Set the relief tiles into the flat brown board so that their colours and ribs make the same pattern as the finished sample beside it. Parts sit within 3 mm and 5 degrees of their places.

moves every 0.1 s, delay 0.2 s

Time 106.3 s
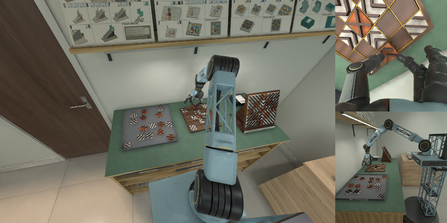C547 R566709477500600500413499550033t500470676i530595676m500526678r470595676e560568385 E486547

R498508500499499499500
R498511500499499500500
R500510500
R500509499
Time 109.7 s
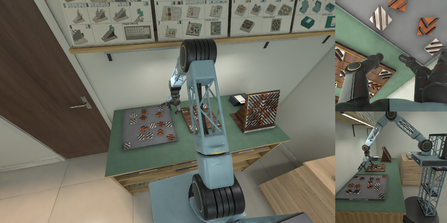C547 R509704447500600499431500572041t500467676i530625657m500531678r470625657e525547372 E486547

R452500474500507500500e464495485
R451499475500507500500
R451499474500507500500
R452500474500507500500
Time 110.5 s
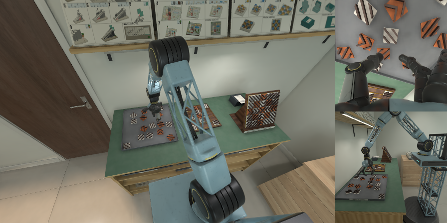C547 R470704426500600500447500585041t500467676i530625657m500531678r470625657e498543359 E486547

R462508480500506500500
R471507484500504501500
R478509488500503501500
R486509493
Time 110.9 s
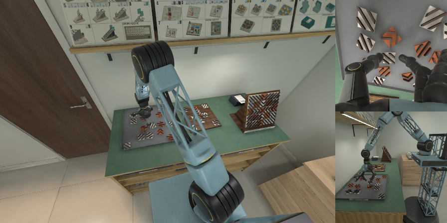C547 R452707416501600500456500590041t500467676i530625657m500531678r470625657e486546354 E486547

R492507496500501500500
R497504498
R499502500
hold
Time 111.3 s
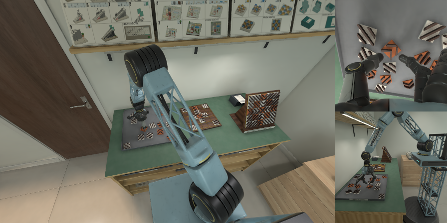C547 R445711412500600500459500591041t500467676i530625657m500531678r470625657e481548353 E486547

hold
hold
R501506499
R500512499
R500515499
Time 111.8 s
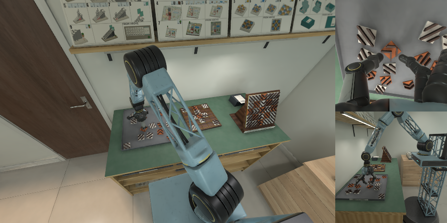C547 R445711412500600500459500591041t500467676i530625657m500531678r470625657e480548353 E486547

R500513500
R501509500
R500505500
R500502500
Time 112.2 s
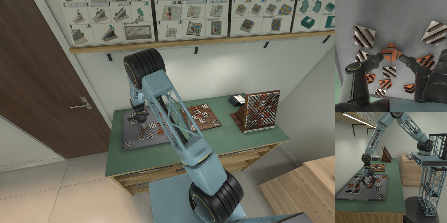C547 R445717412500600500459500591041t500467676i530625657m500531678r470625657e479552355 E486547

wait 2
Rt500503500m500497500
Rt500505500m500495500
Rm500495500
Rt500505500m500495500
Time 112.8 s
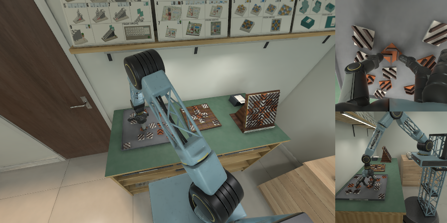C547 R445718412500600500459500591039t500467676i530625657m500530678r470625657e479552355 E486547

Rt500501500m500495500
Rt500500499m500495500
Rt500500499m500494500
Rt500501500m500494500
Rt500500501m500494499
Rm500493499
Rm500493499
Rt500501499m500498499
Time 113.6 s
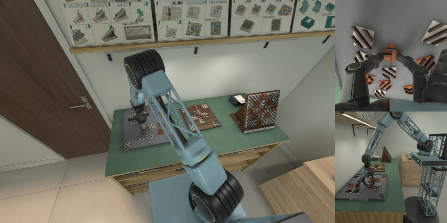C547 R445717412500600500459500591034t500468676i530625657m500524679r470625657e479552355 E486547

Rt500505499i500498501m500494498r500498501
Rt500508498i500495504m500490497r500495504
Rt500509498i500493506m500486496r500493506
Ri500492506r500492506
R501498499i500492506r500492506
R501491499i500492506r500492506
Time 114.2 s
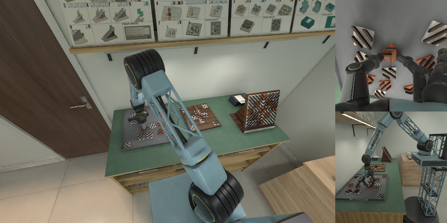C547 R445717412500600500459500591033t500468676i530619662m500524678r470619662e479552355 E486547

R503483500i500492505m500486495r500492505
R508477502500499500500i500492505r500492505
R518477505500498500500i500492505r500492505
R528479508500497500500i500492505r500492505
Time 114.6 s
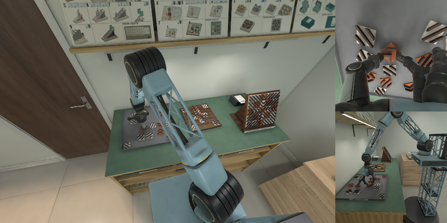C547 R446713412500600500459500591033t500468676i530609669m500524679r470609669e480550354 E486547

R539483510500496500500i500492504r500492504
R548486512500495500500
R554491514499494500500i500495502r500495502
R555496515499494500500
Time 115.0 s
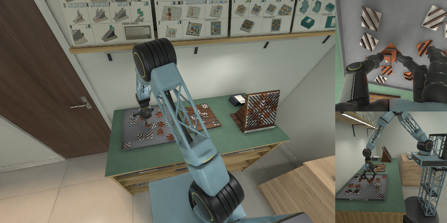C547 R458705416500600501454499589033t500468676i530599674m500524679r470599674e488543353 E486547

R555500515500494500500
R554501514500494499500
R555500514500494499500i500498501r500498501
R555499514500494500500
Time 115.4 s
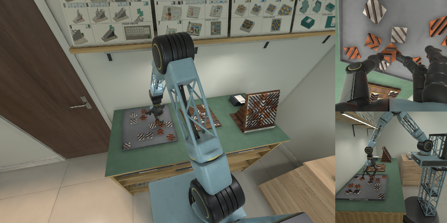C547 R480704422499600500447499584033t500468676i530596675m500524679r470596675e503539358 E486547

R555499514500494500500
R554499514500494500500
R554500515500494499500
R554500515500494500500
